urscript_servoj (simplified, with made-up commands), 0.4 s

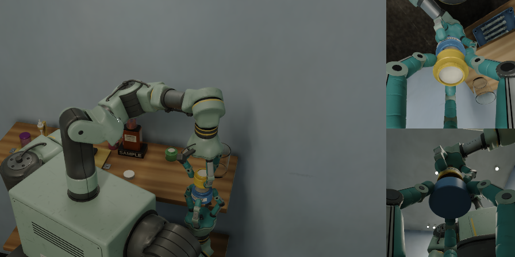R joints 11 7 -35 83 -25 113 -115, 373 -102 158, 0 0 100, -71 71 0, 52, tips 0 -34 147, 29 17 146, -31 17 146. L joints 97 -5 -69 95 -136 141 156, 373 -103 231, 0 0 -100, -31 95 0, 47, tips 0 31 146, 26 -15 146, -28 -16 146. Torso joints 400. Base. Camera -537 -597 1165, 69 40 -60, 53 -85 3
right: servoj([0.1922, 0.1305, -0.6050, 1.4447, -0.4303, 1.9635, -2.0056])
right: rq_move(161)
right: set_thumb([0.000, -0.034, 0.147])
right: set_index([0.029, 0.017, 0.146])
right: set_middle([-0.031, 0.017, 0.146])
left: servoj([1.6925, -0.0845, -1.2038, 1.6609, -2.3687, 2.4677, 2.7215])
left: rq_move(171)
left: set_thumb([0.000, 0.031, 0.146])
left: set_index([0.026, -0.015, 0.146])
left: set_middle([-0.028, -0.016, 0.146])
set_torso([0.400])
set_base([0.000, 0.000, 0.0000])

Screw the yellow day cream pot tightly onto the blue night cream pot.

right: rq_move(188)
right: set_thumb([0.000, -0.013, 0.139])
right: set_index([0.006, 0.001, 0.135])
right: set_middle([-0.007, 0.001, 0.135])
left: servoj([1.6894, -0.0795, -1.2047, 1.6663, -2.3693, 2.4666, 2.7217])
left: rq_move(197)
left: set_thumb([0.000, 0.023, 0.144])
left: set_index([0.016, -0.010, 0.143])
left: set_middle([-0.017, -0.010, 0.143])
set_base([0.000, 0.000, -0.0003])
